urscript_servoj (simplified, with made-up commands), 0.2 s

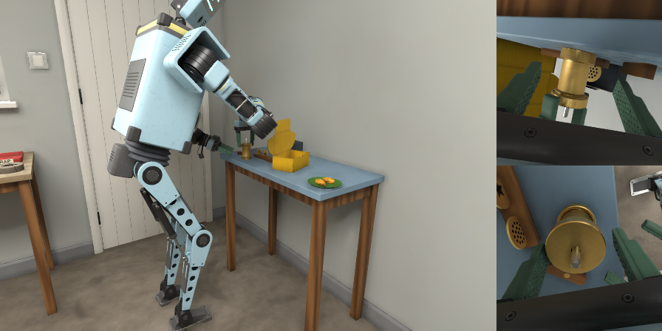R joints 66 10 -67 100 48 -107 164, 394 -3 828, -1 -1 -100, -100 -1 1, 70. L joints 10 34 -51 122 -29 -28 -134, 334 46 788, 73 -57 -38, 61 79 0, 79. Torso joints 457. Base. Camera -424 -1254 1140, 53 80 -28, 83 -55 0
right: servoj([1.1514, 0.1782, -1.1743, 1.7372, 0.8333, -1.8614, 2.8548])
right: rq_move(94)
left: servoj([0.1705, 0.5907, -0.8907, 2.1225, -0.5126, -0.4898, -2.3456])
left: rq_move(72)
set_torso([0.457])
set_base([0.000, 0.000, 0.0000])

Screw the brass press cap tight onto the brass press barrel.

right: servoj([1.1910, 0.1951, -1.2167, 1.7411, 0.8751, -1.8280, 2.6076])
left: servoj([0.2025, 0.5704, -0.9043, 2.0945, -0.4985, -0.4952, -2.3502])
